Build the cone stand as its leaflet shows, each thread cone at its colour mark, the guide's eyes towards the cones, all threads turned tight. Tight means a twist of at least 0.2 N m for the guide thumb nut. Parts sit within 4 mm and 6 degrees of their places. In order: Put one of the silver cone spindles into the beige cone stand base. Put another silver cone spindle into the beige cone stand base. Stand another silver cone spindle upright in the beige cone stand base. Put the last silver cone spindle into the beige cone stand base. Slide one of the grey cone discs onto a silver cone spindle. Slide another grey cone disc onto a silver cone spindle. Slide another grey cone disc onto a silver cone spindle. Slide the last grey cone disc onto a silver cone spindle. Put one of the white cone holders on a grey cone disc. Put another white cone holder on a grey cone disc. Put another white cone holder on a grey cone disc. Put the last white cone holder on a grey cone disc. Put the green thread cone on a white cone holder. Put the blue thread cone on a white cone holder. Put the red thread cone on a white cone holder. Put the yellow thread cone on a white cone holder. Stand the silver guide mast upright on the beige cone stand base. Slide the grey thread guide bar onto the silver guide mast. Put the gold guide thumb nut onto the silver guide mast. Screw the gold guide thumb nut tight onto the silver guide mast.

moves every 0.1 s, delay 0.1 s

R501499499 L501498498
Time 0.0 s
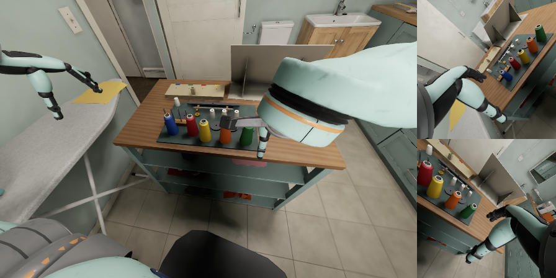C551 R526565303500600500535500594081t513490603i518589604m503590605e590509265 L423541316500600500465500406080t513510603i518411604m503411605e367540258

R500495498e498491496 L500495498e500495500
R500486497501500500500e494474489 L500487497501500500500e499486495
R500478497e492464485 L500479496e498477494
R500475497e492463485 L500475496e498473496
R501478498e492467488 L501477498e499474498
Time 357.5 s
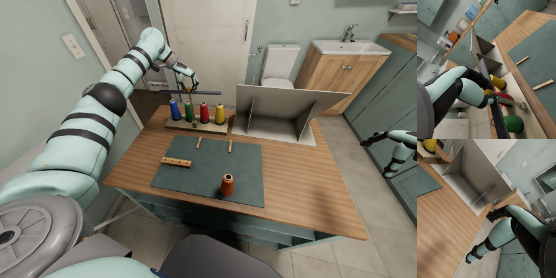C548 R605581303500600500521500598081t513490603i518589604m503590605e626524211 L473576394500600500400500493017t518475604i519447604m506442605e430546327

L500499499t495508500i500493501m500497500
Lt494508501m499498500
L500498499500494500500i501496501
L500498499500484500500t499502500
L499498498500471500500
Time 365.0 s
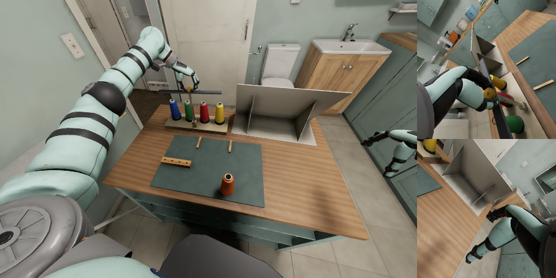C548 R605580303500600500521500598081t513490603i518589604m503590605e626524211 L473576394500600500400500491030t512483604i520441605m505439605e428546326

L499498498500466500500m500498500e463499488
L498498498500456499500m500499500
L499499498501452499500
L501499498501451499500
L501498499500450499500
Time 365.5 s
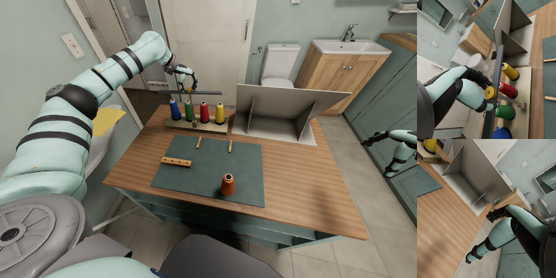C548 R605580303500600500521500598081t513490603i518589604m503590605e627524211 L473576395499600500434499425034t513484604i520438606m505437605e412541321

L501498499500450499500
L501498499500450500500
L500498499500451500500
L500498499501460501500
L500498499501471501500
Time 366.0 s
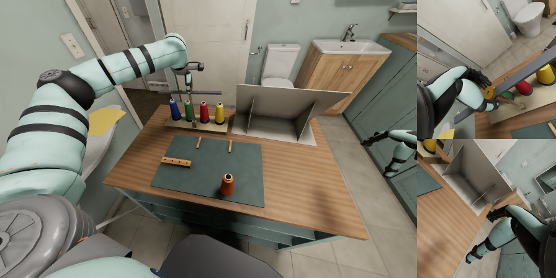C548 R605580303500600500521500598081t513490603i518589604m503590605e626524211 L473576394501600500521500402034t513484604i520438606m505437605e421535323

L499498499500483501500
hold
hold
Lt500498501i500503500m500503500
Lt500493501i500509500m500508500
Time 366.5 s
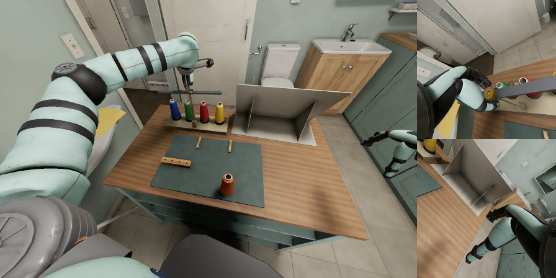C548 R605580303500600500521500598081t513490603i518589604m503590605e626524211 L473576395500600500541500409034t513484604i520438606m505437605e424534324

L500498499t500491500i500506500m500509500
Lt501492498i500504499m500504499
Lt502483495i499509498m500508497
Lt503474490i498514495m499513494
hold
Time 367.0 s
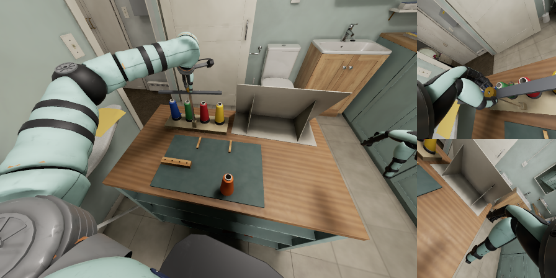C548 R605580303500600500521500598081t513490603i518589604m503590605e626524211 L473576395500600500541500409018t513476604i520445605m505445605e424534324

L499498498500505500500t501482494i499510497m500509496
L499498498500512500500
L500498499500520500500
L499499499500526499500
L499498498500528499500
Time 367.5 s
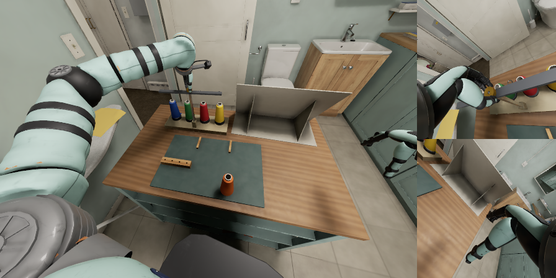C548 R605580303500600500521500598081t513490603i518589604m503590605e626524211 L473576394499600500518500402017t513476604i521446605m505445605e418536323

L499498499500528500500t501479492i498511496m500510496
L499498499500529500500t501481493i498510497m500509496
L500498498500529499500t501482494i498509497
L499498498500528499500t501479493i498510497m500510496
L499498499500529500500t501480493
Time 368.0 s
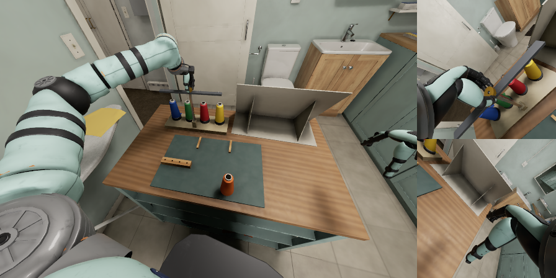C548 R605580303500600500521500598081t513490603i518589604m503590605e626524211 L473576394500600500464500407017t513476604i521446605m505445605e412540320

L499498499500529500500t501482494i498509497m500509497
L500498498500529500500t501480492i498511496m500510495
L500499498500529500500t501477491i497512496m500512495
L500498499500528500500t502474489i497514495m500513494
L500498498500523500500
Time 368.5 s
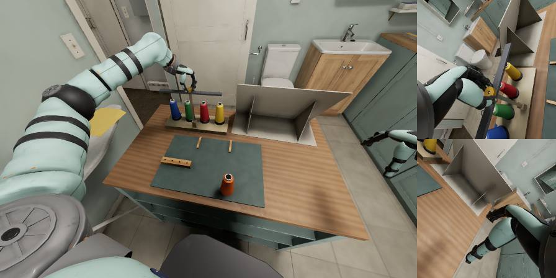C548 R605580303500600500521500598081t513490603i518589604m503590605e626524211 L473576394500600500420500440017t513475604i520446605m505446605e415545322

L500498498501517500500
L500498498501509500500t501477490i498513495m500511495
L500498498500503500500t499483494i499509497m500508497
Lt499481493i499510496m500509496
Lt499478492i498511496m499510496
